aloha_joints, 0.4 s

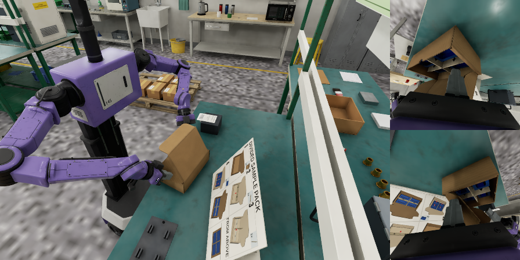R joints 79 66 81 111 -68 -42 -24, 504 -159 128, 27 61 -75, -92 38 -2, 0. L joints 44 61 112 128 -116 -57 34, 453 101 113, 43 -48 -77, 75 66 0, 0. Torso joints 798. Base. Camera 861 -582 820, -37 68 -63, 88 47 0
[0.760, 1.069, 1.955, 2.233, -2.021, -0.995, 0.597, 0.00, 1.382, 1.156, 1.410, 1.942, -1.194, -0.728, -0.414, 0.00, 0.798, 0.000, 0.000, 0.000]

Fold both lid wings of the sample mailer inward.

[0.767, 1.127, 1.890, 2.319, -2.193, -0.962, 0.774, 0.00, 1.382, 1.132, 1.395, 1.925, -1.191, -0.758, -0.404, 0.00, 0.797, 0.000, 0.000, 0.000]
